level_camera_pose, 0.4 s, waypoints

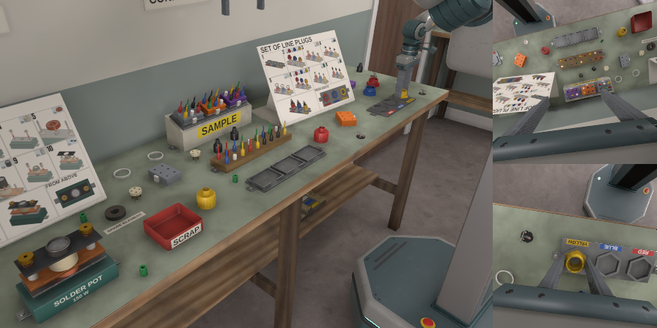R 654 621 1616, 0 100 0, -70 0 -72, 49. L -8 225 1282, 0 100 0, -75 0 -66, 128. Base. Camera 651, 0 52 86, 100 0 0
R663655654500600500430500428049 L498556570500600500425500434128 B500500500

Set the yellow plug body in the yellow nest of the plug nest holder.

R663655654500600500430500428062
